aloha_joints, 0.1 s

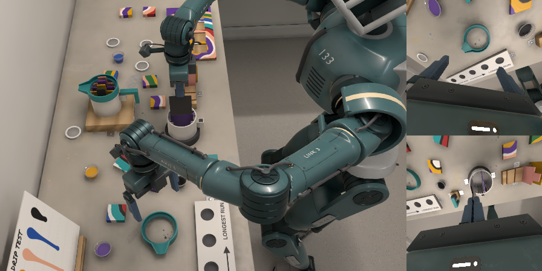R joints 100 9 -91 80 -81 92 -118, 474 16 1024, 0 0 -100, 14 -99 0, 2. L joints 107 46 -116 84 99 -90 -6, 499 328 967, -13 18 -98, -65 -76 -5, 110. Torso joints 390. Base. Camera 345 828 1887, 5 -61 -79, -100 -8 0
[1.872, 0.804, -2.020, 1.467, 1.731, -1.576, -0.099, 1.00, 1.739, 0.165, -1.589, 1.394, -1.410, 1.605, -2.052, 0.02, 0.390, 0.000, 0.000, 0.000]

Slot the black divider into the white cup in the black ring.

[1.872, 0.804, -2.019, 1.467, 1.731, -1.577, -0.099, 1.00, 1.732, 0.168, -1.593, 1.399, -1.416, 1.598, -2.051, 0.00, 0.390, 0.000, 0.000, 0.000]
